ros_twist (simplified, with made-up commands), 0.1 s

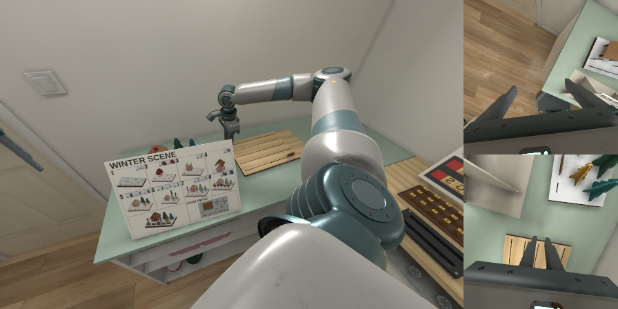R 521 -483 110, 0 0 -100, 93 -37 0, 22. L 684 160 308, -1 0 -100, 9 -100 -1, 128. Base. Head -47 44. Camera 112 -62 629, 49 -53 -70, -73 -68 0

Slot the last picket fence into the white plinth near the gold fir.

right_twist: {linear: {x: -0.142, y: -0.191, z: -0.009}, angular: {x: 0.00, y: 0.00, z: 0.00}}
right_gripper: {position: 0.022}
left_twist: {linear: {x: 0.000, y: 0.000, z: 0.000}, angular: {x: 0.00, y: 0.00, z: 0.00}}
left_gripper: {position: 0.128}
cmd_vel: {linear: {x: 0.000, y: 0.000}, angular: {z: 0.00}}
head: {pan: 0.00, tilt: 0.00}
